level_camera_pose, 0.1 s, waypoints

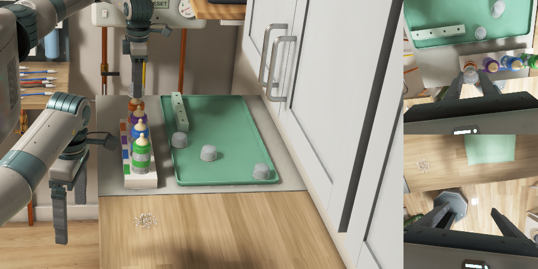R -213 869 1095, 0 100 0, -12 0 -99, 128. L -130 886 1755, 0 100 0, 18 0 -98, 45. Base. Camera 1052, 4 51 86, 100 -8 0
R447717524500600500488500401128 L467721689500600500518500402045 B500500500

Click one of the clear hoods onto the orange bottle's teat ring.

L467728689501600500518500402035
